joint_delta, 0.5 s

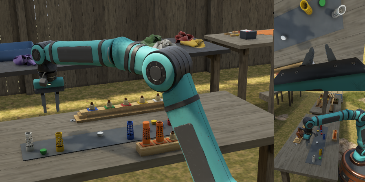R joints -38 20 76 0 84 38, 695 487 126, 1 0 -100, 0 100 0, 37. Camera -786 497 634, 93 -22 -30, -24 -97 -3

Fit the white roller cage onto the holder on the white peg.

R412494530502477588500
